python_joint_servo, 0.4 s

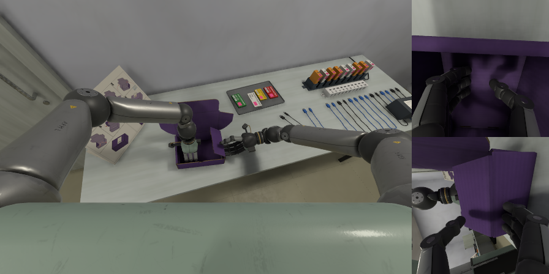R joints 55 42 -106 71 -8 55 -143, 468 -93 107, -11 95 -28, 3 -28 -96, 68, tips 0 -38 145, 23 50 147, 0 49 146, -23 49 147. L joints 70 16 -113 80 -59 -14 -21, 470 76 21, -1 0 -100, 100 9 -1, 33, tips 0 26 145, 23 -25 147, 0 -25 147, -23 -25 147. Torso joints 872. Base. Head 0 60. Camera 119 -3 801, 50 0 -87, 0 -100 0
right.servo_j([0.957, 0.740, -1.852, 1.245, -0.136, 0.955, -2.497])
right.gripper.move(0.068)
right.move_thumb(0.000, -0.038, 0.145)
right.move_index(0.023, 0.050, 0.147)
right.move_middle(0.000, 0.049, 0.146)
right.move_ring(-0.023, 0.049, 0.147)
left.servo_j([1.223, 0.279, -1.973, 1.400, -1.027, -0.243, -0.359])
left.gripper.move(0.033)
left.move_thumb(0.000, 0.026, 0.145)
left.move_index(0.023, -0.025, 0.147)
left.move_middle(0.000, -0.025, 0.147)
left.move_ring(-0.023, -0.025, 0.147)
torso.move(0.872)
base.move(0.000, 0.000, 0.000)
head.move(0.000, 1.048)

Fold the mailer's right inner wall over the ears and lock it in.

right.servo_j([1.009, 0.737, -1.890, 1.305, -0.178, 0.843, -2.499])
right.gripper.move(0.071)
right.move_thumb(0.000, -0.044, 0.145)
right.move_index(0.023, 0.042, 0.146)
right.move_middle(0.000, 0.042, 0.146)
right.move_ring(-0.023, 0.042, 0.147)
left.servo_j([1.212, 0.269, -1.978, 1.369, -1.018, -0.225, -0.379])
left.gripper.move(0.041)
left.move_thumb(0.000, 0.034, 0.147)
left.move_ring(-0.023, -0.027, 0.147)
head.move(0.003, 1.046)
